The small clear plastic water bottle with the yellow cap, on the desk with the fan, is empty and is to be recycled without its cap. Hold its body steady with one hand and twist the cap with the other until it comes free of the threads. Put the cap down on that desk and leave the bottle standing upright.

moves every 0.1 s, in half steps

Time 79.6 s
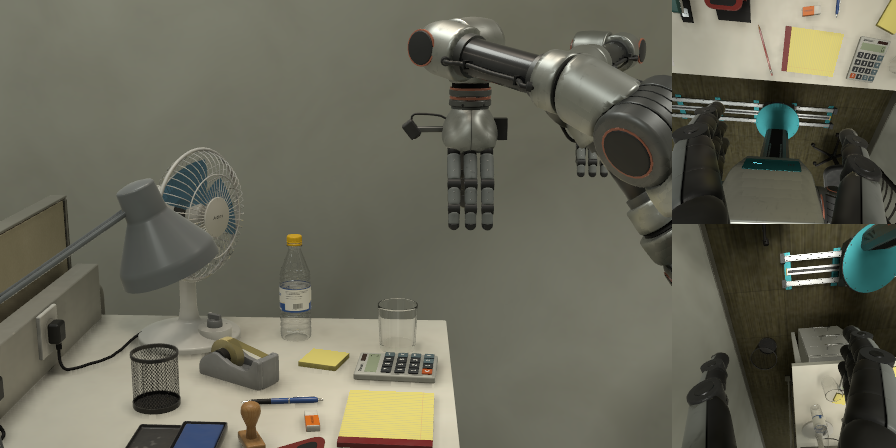C513 R630581744500600500492500400126t500425645i523574647m500574647r477574647e603537664 L547572592500600500508500600126t500576645i523426647m500426647r477426647e589536523

hold
R500496500 L500496500
R500484500e500484500 L500484500e500484500
R500470500e500468500 L500470500e500466500
R502458500e500458500 L500458500e500458500
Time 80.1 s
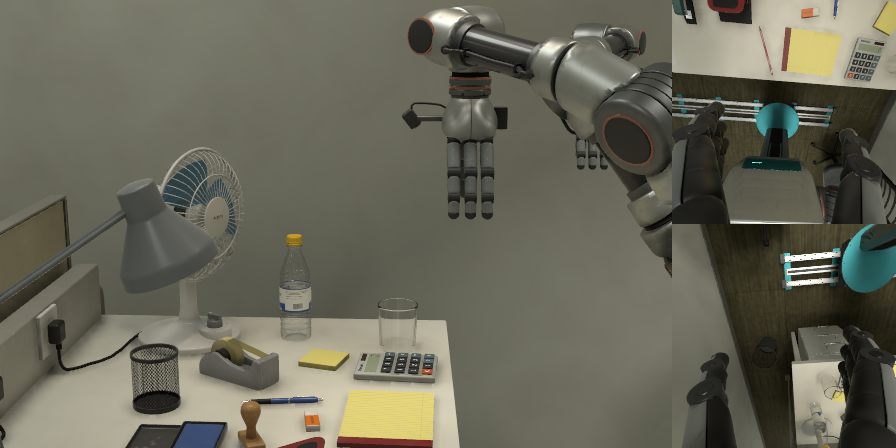C513 R630576744500600500492500400126t500425645i523574647m500574647r477574647e603533664 L547567592500600500508500600126t500576645i523426647m500426647r477426647e589532523

R502448498e502456500 L500448500e499458504
R500450500e502456500 L500450500e500458502
R498456500e502458500 L500456500e500458500
R500460500e500460500 L500462500e500460500
R500460500e500460500 L500462500e500460500
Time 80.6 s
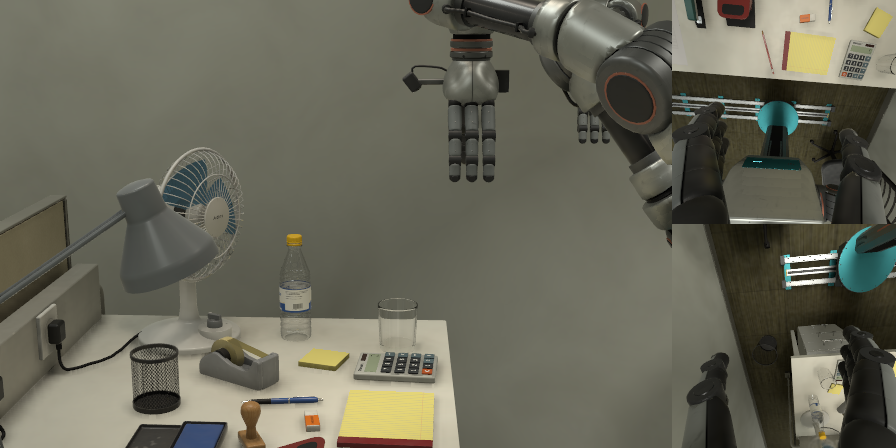C513 R631563744500600500492500400126t500425645i523574647m500574647r477574647e603521664 L547555592500600500508500600126t500576645i523426647m500426647r477426647e589521523

R500462500e500460500 L500462500e500460500
R500462500e500460500 L500460500e500460500
R500462500e500462500 L500462500e500460500
R500470500e496464499 L500472500e499460496
R500486500e496476499 L500486500e499472496
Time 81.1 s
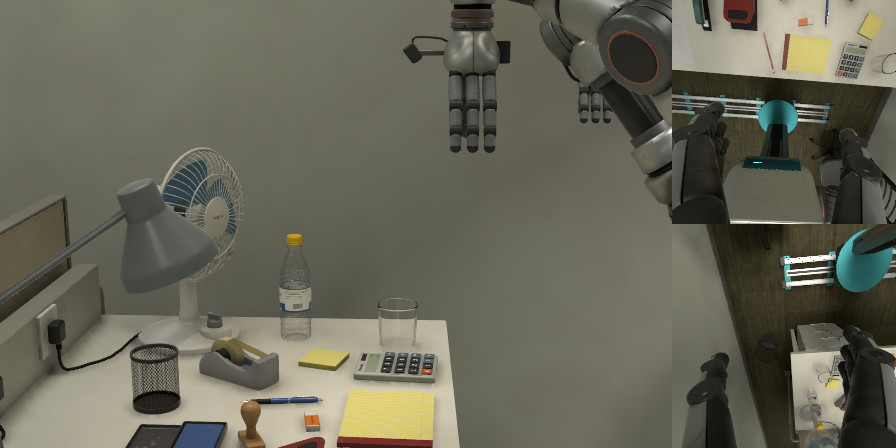C513 R631554744500600500492500400126t500425645i523574647m500574647r477574647e603510664 L547545592500600500508500600126t500576645i523426647m500426647r477426647e589510523

hold
hold
hold
hold
hold
Lr500497499
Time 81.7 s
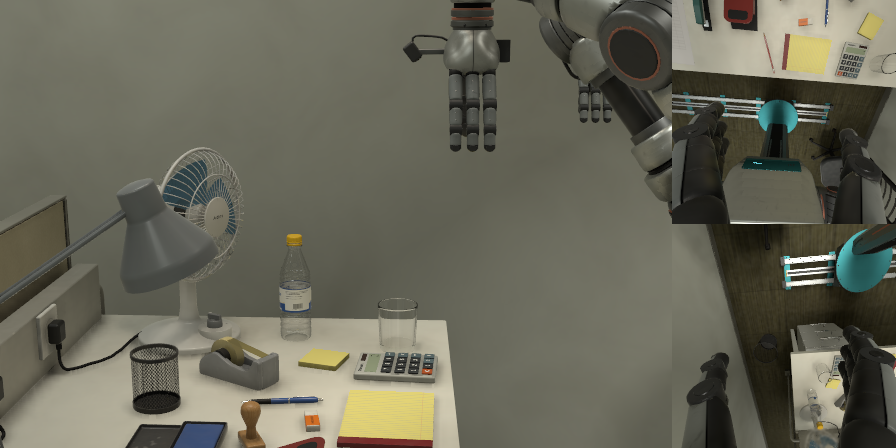C513 R631554744500600500492500400126t500425645i523574647m500574647r477574647e603509664 L547545592500600500508500600126t500576645i523426647m500426647r477426647e589508523

Lr500489495
Lr500482491
Lr500481489
Lr500481487
Lr500489492
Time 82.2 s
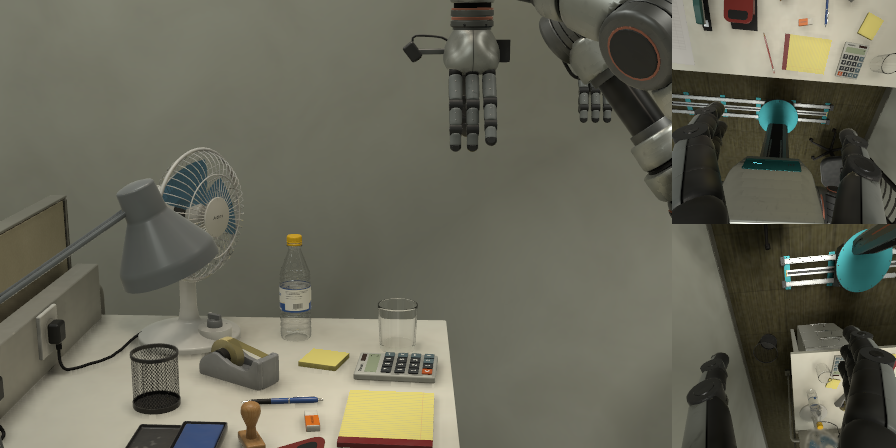C513 R631554744500600500492500400126t500425645i523574647m500574647r477574647e603509664 L547545592500600500508500600126t500576645i523426647m500426647r477402633e589508523

Lr500492494
hold
hold
Re482516509
Re460538524
Re451552533
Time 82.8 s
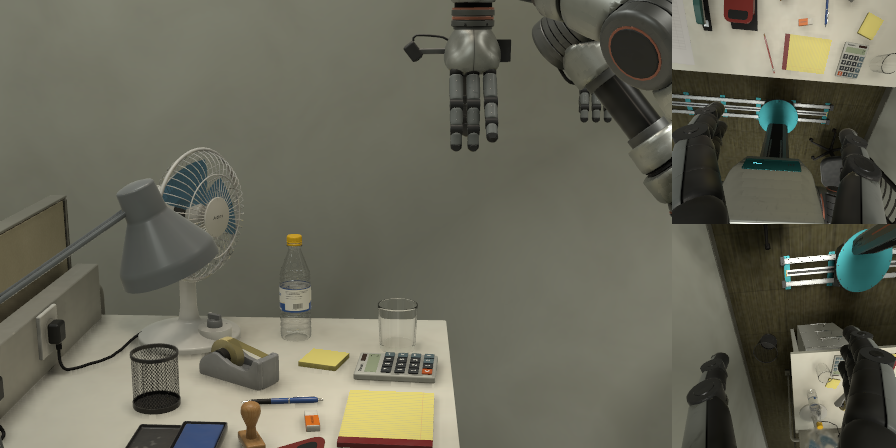C513 R631554743500600500491500400126t500425645i523574647m500574647r477574647e598513666 L547545592500600500508500600126t500576645i523426647m500426647r477399630e589508523

Re454558540
Re457562542
R492500497503502494500t500505500i500495500m500495500r500495500e460554522 Lt500495500i500505500m500505500
R477498489511504483500t500510500i500490500m500490500r500490500e459536476 Lt500490500i500511500m500511500
R459496478518506472500t500511500i500489500m500489500r500489500e450528432 Lt500488500i500512500m500512500
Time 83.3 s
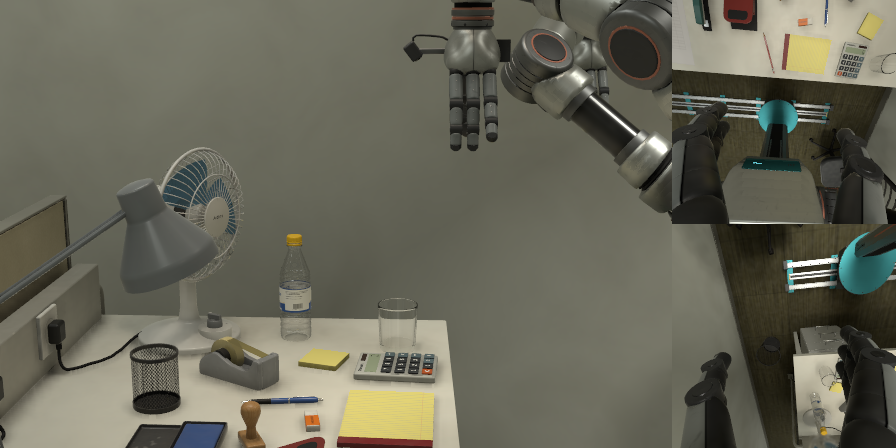C513 R629554743506600504490504401122t500429646i523568647m500568647r477568647e586527671 L547545592500600500508500600122t500571646i523431647m500431647r477399630e589508523

R440494467526508463500t500510499i500489499m500489499r500489499e434550413 Lt500490500i500511500m500511500
R429500463531506458500t500508499i500490499m500490499r500490499e423584407 Lt500492500i500511500m500511500
R422508464535502459500t500507500i500496500m500496500r500496500 Lt500494500i500511500m500511500
R419514463536498461500t500506500i500496500m500496500r500496500 Lt500494500i500511500m500511500
R417520459536494463500t500500501i500496501m500496501r500496501e449640411 Lt500493499i500511500m500511500
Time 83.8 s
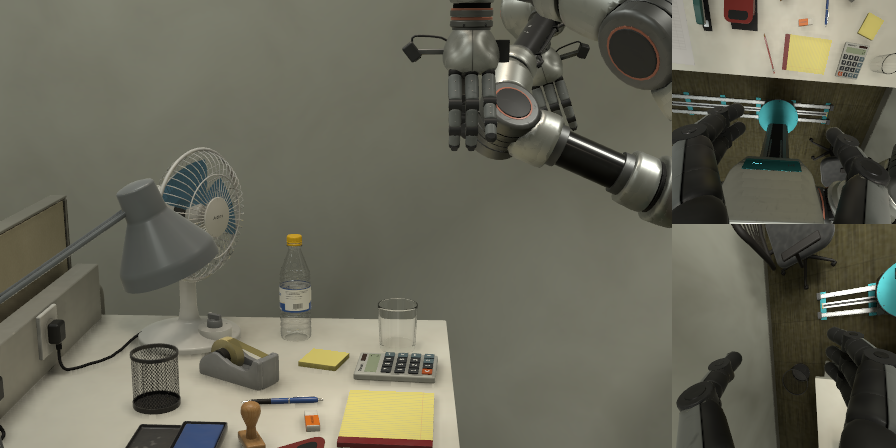C513 R610555734541585532495538408098t500441645i523556647m500556647r477556647e567551645 L547545592500600500508500600092t500559646i523449647m500449647r477399630e589508523

R419526458535490467500t500497500i500498500m500498500r500498500e466638420 Lt500492499i500511500m500511500
R425528460532488473500t500502500r500499500e482632435 Lt500492499i500511500m500511500
R431528459530488476500t500507500i500497500m500497500r500497500e491644452 Lt500491500i500511500m500511500
R432534457532484476500t500502499i500500499m500500499r500500499e506660473 Lt500491500i500505500m500505500
R428540453534480477500t500504500i500498500m500498500r500499500e522670477 Lt500490500i500505500m500505500
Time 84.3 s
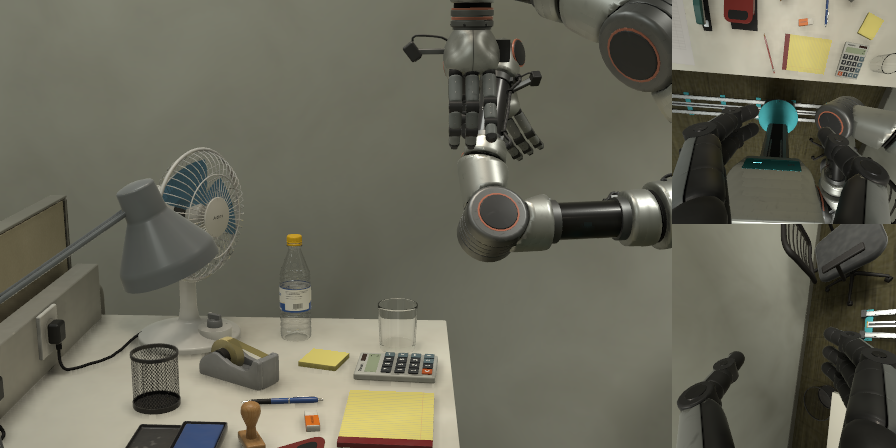C513 R589562722554556562519564426091t500444646i523553647m500553647r477552647e563592629 L547545592500600500508500600067t500548645i523464647m500464647r477399630e589508523

R425544446534474477500t500500499i500501500m500501500r500502500e541674486 Lt500490500
R422546438536470477500i500501500m500501500e557670498 Lt500490500
R423544434537468481500r500501500e569656512 Lt500496499i500505499m500505499r500499499
R428544430535466485500i500501500m500501500e576638530 Lt500499500i500500499m500500499
R430544427534464487500e579616528 Lt500498500i500499500m500499500r500498498
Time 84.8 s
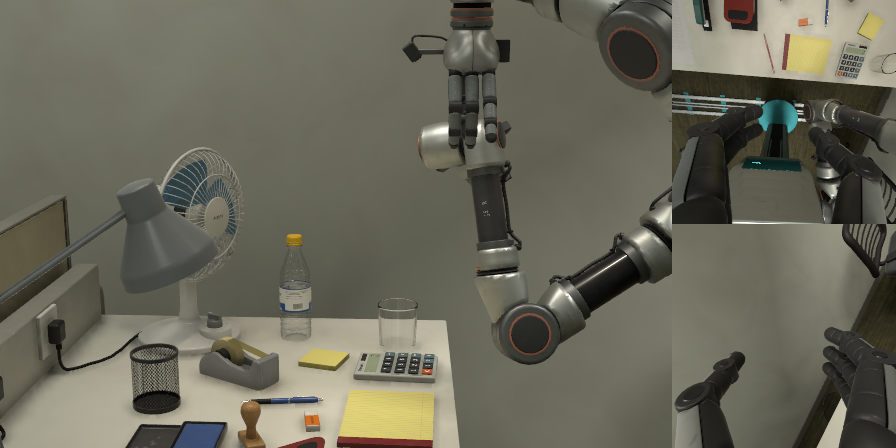C513 R568573705539520590549578461092t500444645i523553646m500553646r477554647e579637629 L547545592500600500508500600053t500538645i523468646m500468646r477399631e589508523

R433540423534462489500e578594504
R436536417532462491500e575576487
R438532414531460493500e572564489 Lt500498500
R440528412533458495500e571556497 Lt500499500
R445526411531458497500e566548506
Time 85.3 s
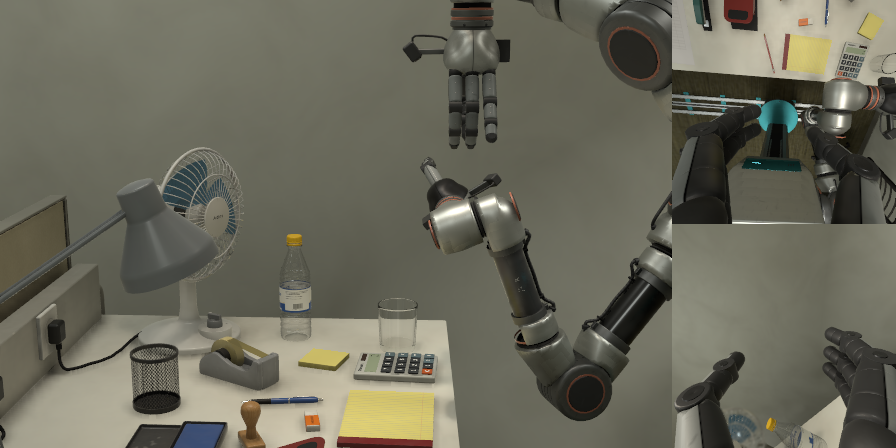C513 R549583682502487599562578509092t500444645i523554647m500554647r477554647e601658628 L547545592500600500508500600053t500536645i523466647m500466647r477399631e589508523

R445524409531456499500
R447522407530456501500
R450522405528456500500
R452520406529456498500
R457520413527460498500e537520522
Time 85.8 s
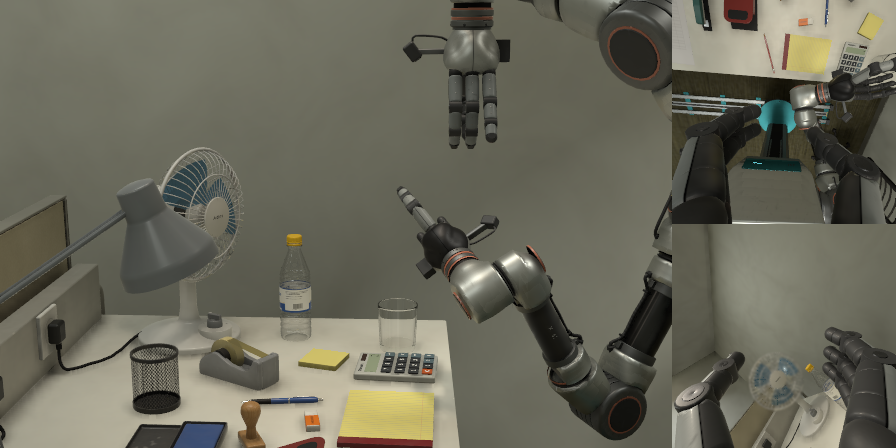C513 R534589655462462584549569553092t500444645i523554647m500554647r477554647e616667633 L547545592500600500508500600053t500536645i523466647m500466647r477399631e589508523

R463518424524466500500
R469514439520472499500
R478510458514478500500
R485506476508486499500
R492502487504492499500
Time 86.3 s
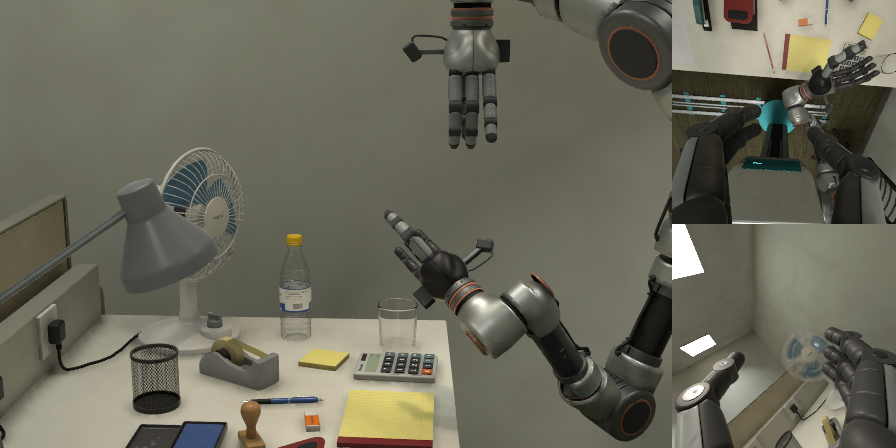C513 R527593639444451566534559573092t500444645i523554647m500554647r477554647e620670638 L547545592500600500508500600053t500536645i523466647m500466647r477399631e589508523

hold
hold
hold
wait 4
B500498499
B500493497
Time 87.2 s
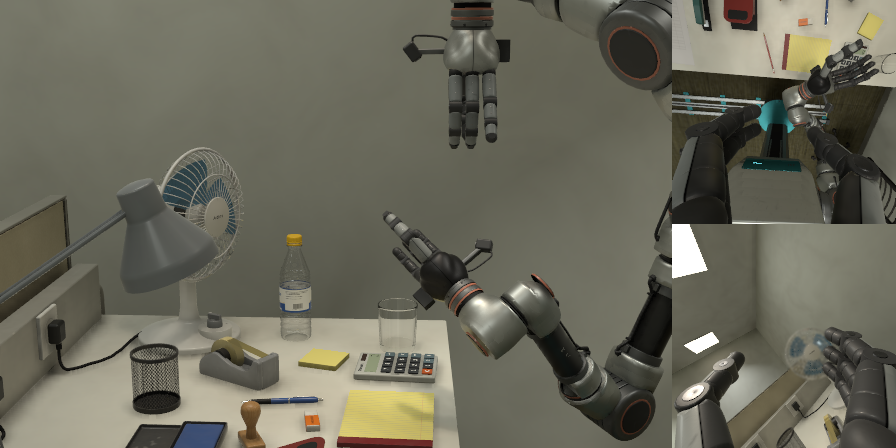C513 R526593638443450565533558574092t500444645i523554647m500554647r477554647e621670638 L547545592500600500508500600053t500536645i523466647m500466647r477399631e589508523

B500484493
B500475488
R501500508 B500467484
B501459481
B502452478
